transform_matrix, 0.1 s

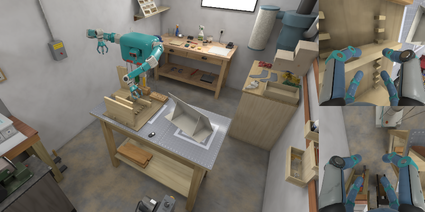R 310 -279 1318, -1 -1 -100, 72 70 -1, 56, tips 0 -34 123, 35 0 123, 0 35 123, -34 0 123. L 505 321 1054, 2 62 -79, -70 57 43, 56, tips 0 35 123, 34 0 123, 0 -34 123, -34 0 123. Base. Camera 1657 1228 2123, -67 -39 -63, -50 86 0
right matrix: -0.697 0.717 -0.007 0.310 0.717 0.697 -0.010 -0.279 -0.002 -0.012 -1.000 1.318; gripper: 0.056; thumb: 0.000 -0.034 0.123; index: 0.035 0.000 0.123; middle: 0.000 0.035 0.123; ring: -0.034 0.000 0.123
left matrix: -0.717 -0.696 0.018 0.505 -0.541 0.573 0.616 0.321 -0.439 0.432 -0.788 1.054; gripper: 0.056; thumb: 0.000 0.035 0.123; index: 0.034 0.000 0.123; middle: 0.000 -0.034 0.123; ring: -0.034 0.000 0.123
base: 0.000 0.000 0.000

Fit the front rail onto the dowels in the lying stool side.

right middle: 0.000 0.034 0.123
left matrix: -0.717 -0.696 0.018 0.506 -0.541 0.573 0.616 0.326 -0.439 0.432 -0.788 1.049; gripper: 0.052; thumb: 0.000 0.032 0.122; index: 0.029 0.000 0.122; middle: 0.000 -0.030 0.122; ring: -0.030 0.000 0.122
